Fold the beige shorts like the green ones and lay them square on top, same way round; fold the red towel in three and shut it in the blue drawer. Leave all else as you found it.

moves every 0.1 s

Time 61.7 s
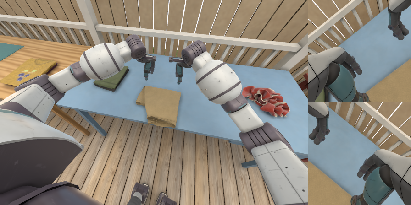C555 R542636394499599488508512599054t521521653i530595655m506596654e602611282 L491636405496599488465488407055t521480653i530404654m506404654e385595331 E522555

R498505497498500500500e476503486 L499503497e511507485
R499509497e484507491 L499508497499500501500e507509490
hold
hold
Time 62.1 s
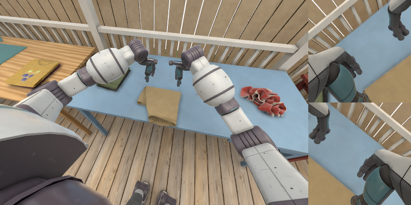C555 R543642395499599486508514599054t521521653i530595655m506596654e596617281 L492642407495599487465486407055t521480653i530404654m506404654e389601329 E522555

hold
R500499492501500500500t500499500i500501500m500501500 L502499492t500501500i500498500m500498500
R498500483t500497500i500502500m500502500 L502499482501501499500
R497500472502500501500 L503500471501501498500
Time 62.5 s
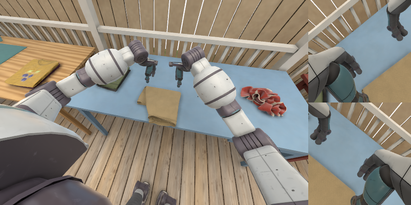C555 R542642391499599487508513599057t521520653i530597655m506597654e597618279 L493642402496599488465487407058t521481653i530403654m506403654e388601328 E522555

R495501464502499501500 L503501462502501498500
R494504457502499501500 L504504455502501498500
R493506455503499501500 L504505452502501498500
R493508454503499501500e515516464 L503508452501501498500
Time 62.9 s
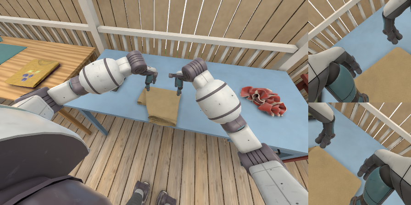C555 R539644374497600492506508599058t521518653i530597655m506597654e602625266 L494644384498600491463491407058t521481653i530403654m506402654e381603322 E522555

R493510454502499502500e515515464 L503510453501501497500
R493511456502499502500 L503511454501502497500
R492514457502498501500 L503513454501502498500
R491514458502498501500 L503513455502501498500e487503483
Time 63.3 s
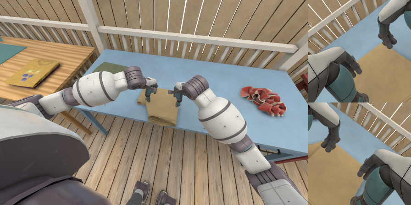C555 R536649356496600496504504600058t521518653i530597655m506597654e607631251 L496649365502600494461495408058t521481653i530403654m506402654e374605313 E522555

R492515458502499501500 L502514456502501498500
R492518459503499501500 L501517457503501497500
R492521460504499501500 L501521457503501497500
R492523463505499501500e507509458 L500523461503501497500
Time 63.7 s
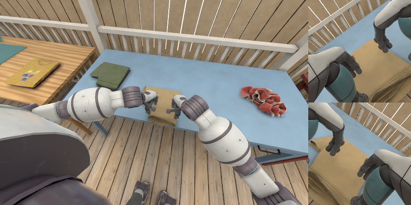C555 R532657339494600501502499600059t521518653i530597655m506597654e610637234 L496656348506600498460501409058t521481653i530403654m506402654e369607305 E522555

R492522468504499501500e506506462 L500522466503501497500
R494519476503499501500 L500519474503501498500
R496514484 L500514482502501499500
R498508492501500500500 L500509492
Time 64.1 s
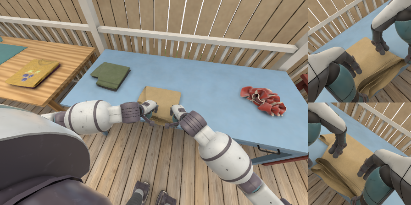C555 R530663330493600505501495600059t521518653i530597655m506597654e611639221 L496663338509600502458505409058t521481653i530403654m506402654e366610297 E522555

R499503498
L500501501500500500500
hold
hold
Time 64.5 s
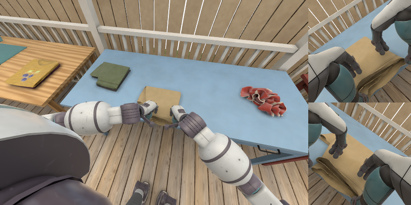C555 R530664330493600506502494600059t521518653i530597655m506597654e611639220 L496664338509600502458505409058t521481653i530403654m506402654e366611296 E522555

R500503500 L500503499
R500507500 L500507499
R500512499 L501511499501500500500
R500514499501500499500 L501513499
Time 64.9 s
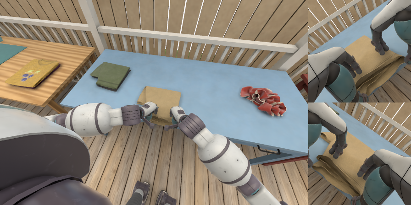C555 R530667330493600506502495600059t521518653i530597655m506597654e611640219 L496667338509600503458506409058t521481653i530403654m506402654e366612295 E522555

R500515499 L501515498501500500500
R500514499501500499500 L500514499501500501500
R500513499501500499500 L500512499
R500510499 L501509500501500500500
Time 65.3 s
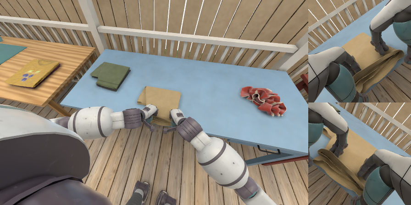C555 R530673330495600507501493600059t521518653i530597655m506598654e610641216 L496672337508600504458506409058t521481653i530403654m506402654e367614293 E522555

R500505500 L501505500
Rm500500501
L500501500
L500501500
Rt500502500i500498500m500499500 Lt501498500i500501500m500501501
R500501501500500500500t500505500i500495500m500495500 L500500501500500500500t501494500i500505500m500504501
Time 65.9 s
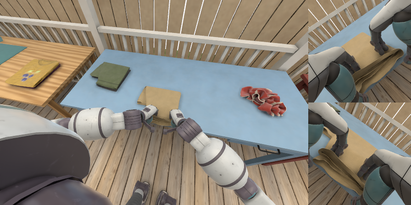C555 R530673330495600508501492600058t521518653i530597655m506597654e610641215 L497673337508600504458507409058t521481653i530403654m506402654e367615292 E522555

R500501502 L501500503
R500501503501500500500t500505500i500495500 L502501503501500500500t500495500i500505500m500505500e501499504
R500501503t500504500i500495500m500495500 L502501503t500496500i500505500m500506500e501500503
R500501503i500495500m500495500 L501501503t500496500i500505500m500505500
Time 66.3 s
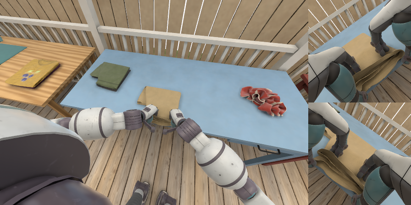C555 R530673331495599509501491600048t521524653i530592655m506592654e609641215 L497673338508599506458509410046t522475653i530408654m506408655e367615293 E522555

R500501504501500500500t500503500i500495500 L501501503500500499500t500496500i500504500m500505500
R500501504t500503500i500495500m500496500 L501500503t500496500i500505500m500506500
R500501503t500503500i500495500m500496500 L501500502501500500500t499496500i500504500m500505500
R500501503501500500500t500503501i500495500m500496501e502498502 L501501503501500500500t499495500i500504500m500505500
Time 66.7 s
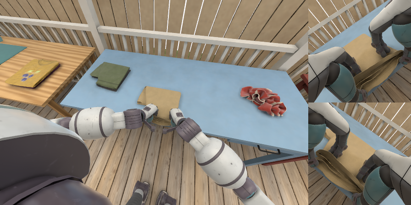C555 R530673332495599511501489599039t521527653i530586655m506587654e609641216 L498673340509599507458510410036t522471654i530414654m506414655e367615293 E522555

R500501503t500504501i500494500m500496501 L502501503t500495500i500505500m500506500
R501501503501500500500t500504500i500494500m500496500 L501500503501500499500t500495500
R500501503t500506500i500494500m500495500 L501501503t500494500i500504500m500505500
R500501503501500500500t500507499i500494499m500495500 L501501503t500499499i500505500m500506499
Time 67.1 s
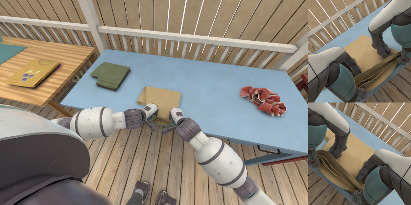C555 R530673333495599512501488599031t522530654i530580655m506582654e609641216 L498673341510599508459511410028t522467654i530419655m506419655e368615293 E522555

R500501504t500502499i500493499 L502501504501500500500t500499499i500505500m500506499
R500501505501500500500t500502499i500494500m500495500 L502501505i500505500m500506500
R501501506502500500500m500495500 L501501505501500499500i500505500m500505500
R501502505i500495500m500495500 L501501505501500499500i500505500m500505500
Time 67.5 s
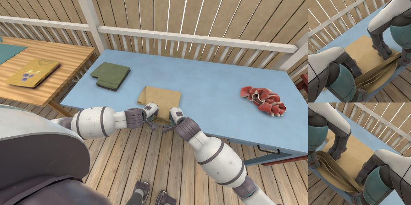C555 R530673335495599514501486599029t521525654i530573655m506577654e609641217 L499673342510599509459512410027t521472654i530424655m506425655e368616293 E522555

R501502505i500494500m500495500 L501501504i500505500m500506500
R500502505501500500500t500506499i500494500m500495500 L502502505502500500500i500506500m500506500
R500502505502500500500i500494500m500495500 L502501504t500498500i500506500m500506500
R501502504i500493499m500494499 Li500506500m500506500
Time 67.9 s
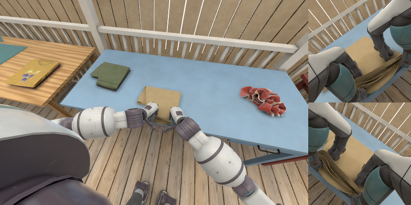C555 R530673336495599515502485599028t521521654i530567655m506572655e609641217 L499673343510599510459514410016t522468653i530431655m506431655e369616293 E522555

Rt500508499i500493499m500494499 L500502502500500499500i500506500m500506500
Rm500494500 Li500506499m500506499
Rt500509499m500495500 Lt500491498i500505498m501504498
Rm500495500 Lt501476494i499513494m501507496
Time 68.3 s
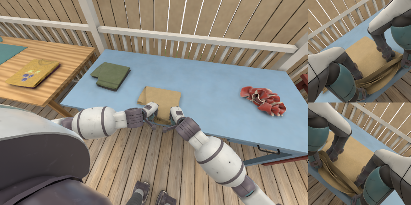C555 R530673336495599515502485599023t521520654i530561655m506566655e609641217 L500673344511599511459514410010t522467653i530438654m506436655e369616293 E522555

Rm500497499 Lt503465488i499519491m501511494
Rt501523496i500491496m500495497 Lt504465487i499521490m501512494
Rt503537491i499483492m501491495 Lt504466487
Rt504547486i498478489m501488494 Li500523490m501511495
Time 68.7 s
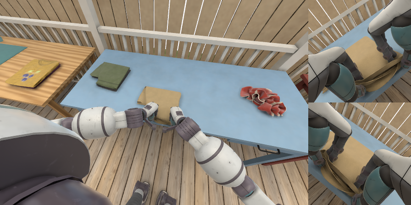C555 R530673336495599515501485599014t521522654i529553651m506562653e609641217 L500673344511599511459514410001t522460652i529438654m507439653e369616293 E522555

Lt504466486i499524489m500512494
Rt504544487i499492496 Lt504465486i499525488m500513494
R501501508m500496499 Lt504463485
Rt504544486m501495499
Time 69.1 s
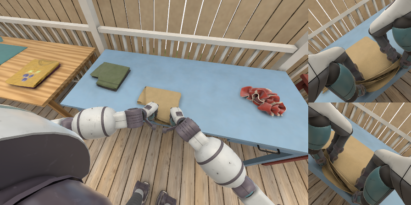C555 R530673335495599514502486599002t521527654i529546648m506554650e609641217 L500672344511599511459514410000t522460653i530440654m504441653e369616294 E522555

Rt504546485
R501501508501500500500
R501500508498500500500
R501499508497500500500
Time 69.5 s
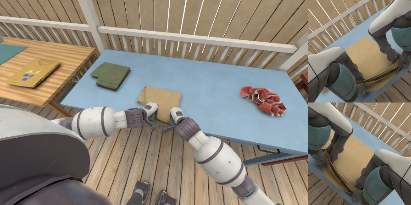C555 R530673335495599512502488599001t521528654i529546648m508552650e609641218 L500672344511599511459514410000t522460653i530440654m504441653e369616294 E522555

R500499508496499500500t504545485
R501498507496499500500
R501497507496500500500
R500501503496500500500i499487493
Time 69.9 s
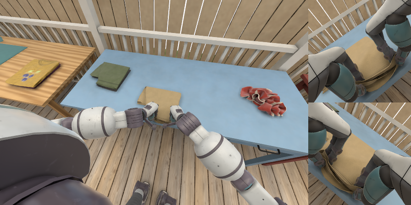C555 R530672336495600506502494600000t521535653i529551651m508553651e608641222 L500673344511599510459514410000t522460653i530440654m504442653e369616293 E522555

Rt504536487i499489494m499497498 L499502500
Rt504537486i499487493
Rt505538485i499486492m499496497
hold
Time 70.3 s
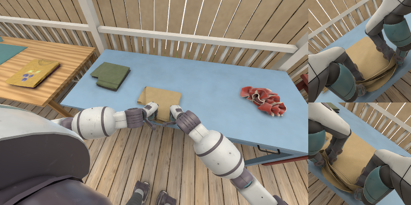C555 R530672336495600504501496600000t521536653i529552651m508554651e608641223 L500672344511599511459514410000t522460653i530440654m504441653e369616293 E522555

hold
hold
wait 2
R501496502 L500497501499500501500
R501490505 L500491503
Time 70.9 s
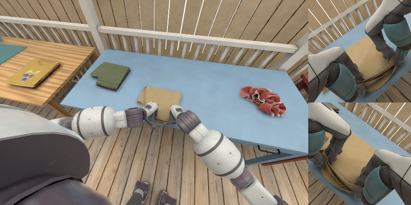C555 R530671336495600504501496600000t521536653i529553651m508554651e608640223 L500671344510599510459513410000t522460653i530440654m504441653e369616293 E522555

R502482508501500500500t504535487i499487493m499496498 L501482506498500501500
R502477510502500500500t503528491i499491496m499498500e504495513 L501475509497500501500
R502471514t502521494i500495498m499500501e504493518 L503469513496500502500t504463485
R503468518501500500500t502517495i499496498m500501500e502492524 L503467516495500502500
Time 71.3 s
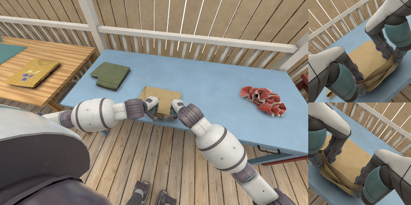C555 R531661341495600506501494600000t520539653i531554652m507556652e609639228 L500661348509599506459509409000t522460653i530440654m504442653e370614299 E522555

R504464523500500500500t503518495i498494497m500499499e501491530 L505464521496500502500
R506466525498500500500t503516496i498495498 L505465525496500502500
R506466528496500500500 L507466529497501502500e513489528
R507466530496500500500 L507466532497500501500e514488528
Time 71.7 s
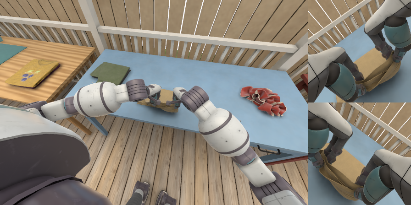C555 R533647352495600503502497600000t520539653i529555652m506557652e609634242 L503647358506600501458504409000t522460653i530440654m504442653e375610309 E522555

R507467532497500500500 L506468532497500501500
R506471532498500500500 L507471532497500501500
R507469533499500500500 L507469533
R508469533 L507469534
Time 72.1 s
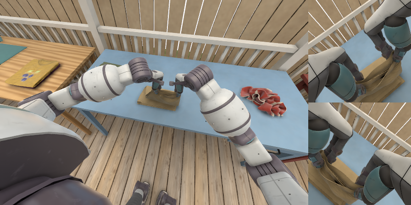C555 R536634365495600500502500600000t519539653i529555652m506557652e607628257 L506634371505600498458500409000t522460653i530440654m504442653e382606319 E522555

R508469534 L507470535
R507471534 L508471535
R507474536 L508474536
R508478537e497479528 L508478537
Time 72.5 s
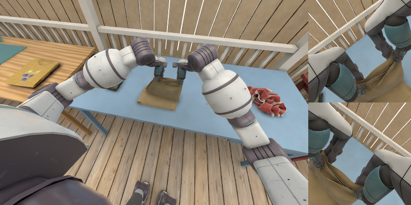C555 R539623380495600500502500600000t519539653i529555652m506557652e605620270 L509623386505600498458500409000t522460653i530440654m504442653e389603328 E522555

R508485538500500501500 L508485539500500501500
R509491539499500500500t504519494i500492496m500497499 L508491540499500501500
R509495540498500500500t504523492i500489495m500496498 L509495540498500501500e522493518
R508496540497500500500t505526491i500487494m500495498 L509497539497500501500e522492517
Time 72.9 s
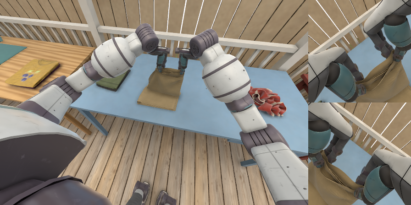C555 R543619396495600497502503600000t519540653i528556653m506557652e602612281 L512619402504600495458497409000t522460653i530440654m504442653e398601335 E522555

R507498535497500500500t505529489i500484492m501494496 L508498535498500501500
R506499529498500500500t506532487i500482491m501493496 L506499530498500501500
R505500521499500500500t506534486i500481490m501492495 L505499522499500501500
R504500515 L504499515
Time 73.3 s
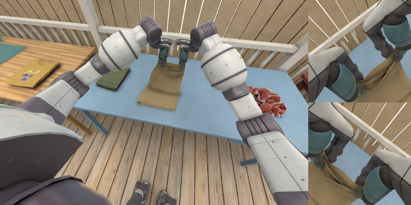C555 R546619407495600493502507600000t520540653i530556652m506556652e598605289 L515619413502600491458493409000t522460653i530440654m504442653e407598340 E522555

R502500508 L502499507
Rt505528490i499485493m501494497 L500500502
R500499500500500500500t504521493i499490495m501497498
Rt503514496i499494497m500499500
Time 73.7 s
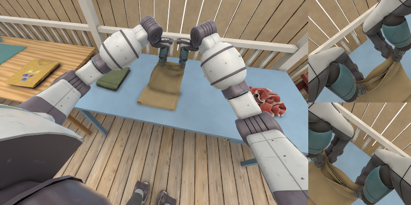C555 R546619408495600493502507600000t520540653i529556652m506557652e597605290 L515619415502600492458493409000t522460653i530440654m504442653e408598341 E522555

R500500500
Rm500498499
hold
hold
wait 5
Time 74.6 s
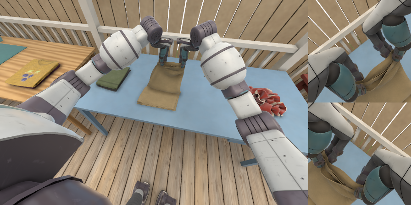C555 R546619408495600493502507600000t519541652i529557653m506557653e597604290 L515619414502600492458494409000t522460653i530440654m504442653e408598341 E522555

R501501507 L501500507499500501500
R503501514499500500500 L503501515498500501500
R505503525497500500500 L506503525497500501500
R507506533497500500500 L508506532497500501500
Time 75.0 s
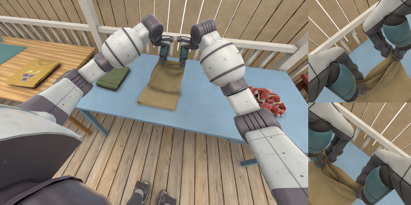C555 R547619414495599491502509600000t519541652i529557653m506557653e595602294 L516619420501599489459491409000t522460653i530440654m504442653e412597344 E522555

R507509536497500500500t504516495i500491496 L508508536497500502500
R507510535497500500500t504520494i500489495m500496498 L508510536498500502500
R506510534497500500500t505523492i500487494m500495497 L508510534498500501500
R506512533498500500500t505526491i500484493m501494497 L508511533498500501500
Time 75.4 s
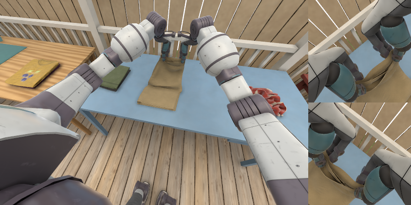C555 R550623428494599486502514599000t519541652i529557653m506557653e586592303 L520623434499599485459486410000t522460653i530440654m504442653e424594348 E522555

R506515532498500500500t506530488i500482491m501493496 L507514532498500501500
R505519531498500499500t506533487i499480490m501492496e477469521 L507518531498500502500
R504520529498500499500t506533486e477463522 L506520529
R505520527498500499500i499481490e471459522 L506520527499500501500
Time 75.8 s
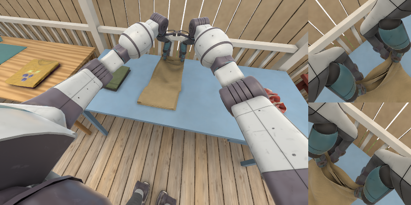C555 R553630440494598481501519598000t520541653i530555652m505556652e576579313 L523630446497598480459481411000t522460653i530440654m504442653e436591352 E522555

R504518522499500500500e465461520 L504517522499500501500
R503514517500500500500e459462517 L503513516
R502508510e468473511 L502507510
Re485488505
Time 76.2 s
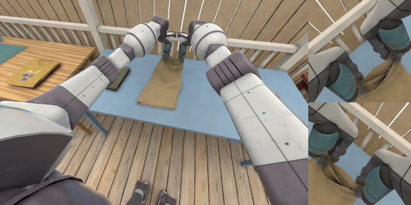C555 R555636447493598479501521598000t520541652i530556653m505556652e560564320 L524636454497598479459479411000t522460653i530440654m504442653e444589353 E522555

hold
Rt505526490i499486493m502496497 L500500499500500501500
Rt504519494i499490496m502498499
R500500500500500499500t503514496i500493497m501499499 L500500500
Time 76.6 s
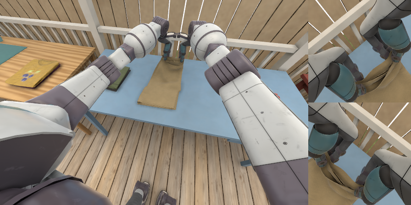C555 R555636447494598480501520598000t519541652i529557653m506557653e560564320 L524636454496598479459479411000t522460653i530440654m504442653e444589354 E522555

Rt504515496
Rt504519494i499490495m500496498
Rt504521493i498489495
Rt504524491i498487494m501494497
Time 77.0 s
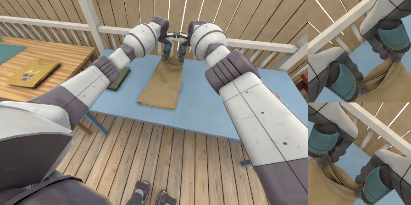C555 R555636447494598480501520598000t520541653i531556653m506557653e561564320 L524636454496598479459480411000t522460653i530440654m504442653e444589354 E522555

Rt505528489i497484492m501493496
Rt506531487i499482490m501492495
Rt506533486i500480490
hold
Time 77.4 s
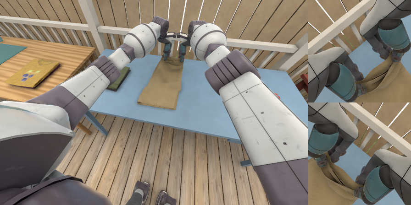C555 R555636447494598480501520598000t520542652i530557653m507558653e561564320 L524636454496598479459479411000t522460653i530440654m504442653e444589353 E522555

hold
R500497499i498481490 L499498497
R500494494501500499500 L498495492501499500500
R499491487502501499500t505531487i498482490e552527484 L497492486502499500500
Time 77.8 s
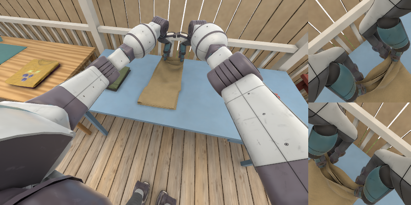C555 R555635447495598480501520598000t520541652i530556653m507558653e566567318 L524635452497598480459480411000t522460653i530440654m504442653e443590353 E522555

R498491480503501500500i498482491e557527480 L496490481502500500500e475507495
R496487475504500500500t506532487i498481490e553522478 L495487476503500499500
R495485471504500500500e548521476 L493485471503500498500
R493485465504500501500e547521474 L491486465504500498500
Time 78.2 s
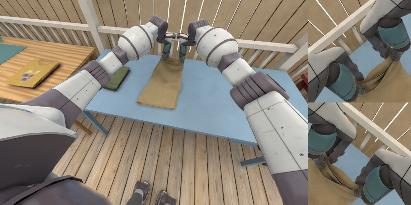C555 R553630437496599486502514599000t520541652i530556653m507558653e587577309 L522630443498599485459485410000t522460653i530440654m504442653e430593350 E522555

R492487460504500501500e545521472 L490488460504500498500
R492488457505500501500e540522470 L490488458504500498500
R493488456505500500500e532524470 L490489457504500498500
R493491456504500500500e528522471 L490492456503500498500
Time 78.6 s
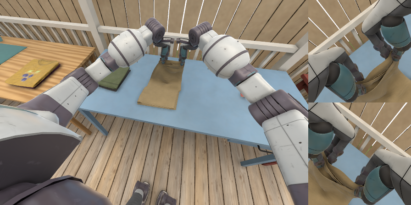C555 R549625421495600494502506600000t520542652i530556653m507558653e604586297 L518625427501600492459493409000t522460653i530440654m504442653e415598344 E522555

R491494456503500500500e526519473 L489494456503500498500t504463485
R491496457503500501500e524515474 L489496457503501498500
R491500457503500501500 L490500457502501499500
R492505457502500500500 L490504456502500499500
